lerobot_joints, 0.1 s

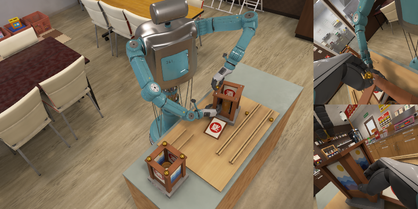R joints 73 9 -120 60 29 34 121, 433 120 932, -56 75 -34, 80 60 -1, 18, tips 15 29 124, 21 62 125, 4 63 126. L joints 115 50 -115 112 119 -44 -33, 423 134 1089, 0 0 -100, -16 99 0, 18, tips 15 -31 124, 23 -65 125, 6 -64 125. Torso joints 381. Base. Camera 1279 -565 2101, -65 22 -73, 42 90 -10
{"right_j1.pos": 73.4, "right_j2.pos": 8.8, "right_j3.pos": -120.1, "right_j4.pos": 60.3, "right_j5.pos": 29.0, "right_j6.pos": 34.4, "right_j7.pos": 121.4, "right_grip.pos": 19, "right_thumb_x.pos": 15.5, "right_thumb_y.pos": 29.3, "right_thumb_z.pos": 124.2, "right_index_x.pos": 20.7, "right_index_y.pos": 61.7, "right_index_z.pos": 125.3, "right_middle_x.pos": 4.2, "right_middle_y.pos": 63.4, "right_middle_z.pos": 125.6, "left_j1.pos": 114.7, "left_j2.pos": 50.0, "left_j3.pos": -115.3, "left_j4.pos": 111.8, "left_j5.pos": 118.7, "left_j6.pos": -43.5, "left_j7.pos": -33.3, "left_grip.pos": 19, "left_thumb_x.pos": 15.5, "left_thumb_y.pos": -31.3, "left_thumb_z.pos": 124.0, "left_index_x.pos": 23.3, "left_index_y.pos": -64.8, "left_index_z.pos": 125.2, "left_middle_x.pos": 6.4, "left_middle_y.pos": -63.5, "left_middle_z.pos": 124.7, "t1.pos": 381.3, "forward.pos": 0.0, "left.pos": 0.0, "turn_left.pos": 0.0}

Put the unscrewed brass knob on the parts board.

{"right_j1.pos": 73.4, "right_j2.pos": 8.9, "right_j3.pos": -120.1, "right_j4.pos": 60.5, "right_j5.pos": 29.0, "right_j6.pos": 34.2, "right_j7.pos": 121.3, "right_grip.pos": 3, "right_thumb_x.pos": 18.0, "right_thumb_y.pos": 49.5, "right_thumb_z.pos": 118.0, "right_index_x.pos": 20.2, "right_index_y.pos": 48.6, "right_index_z.pos": 120.7, "right_middle_x.pos": 4.4, "right_middle_y.pos": 56.5, "right_middle_z.pos": 123.2, "left_j1.pos": 117.9, "left_j2.pos": 59.3, "left_j3.pos": -116.6, "left_j4.pos": 119.4, "left_j5.pos": 116.0, "left_j6.pos": -45.6, "left_j7.pos": -31.0, "left_grip.pos": 3, "left_thumb_x.pos": 16.5, "left_thumb_y.pos": -47.3, "left_thumb_z.pos": 119.0, "left_index_x.pos": 22.3, "left_index_y.pos": -55.8, "left_index_z.pos": 123.2, "left_middle_x.pos": 6.4, "left_middle_y.pos": -57.5, "left_middle_z.pos": 122.7, "t1.pos": 381.3, "forward.pos": 0.1, "left.pos": -0.1, "turn_left.pos": 0.0}
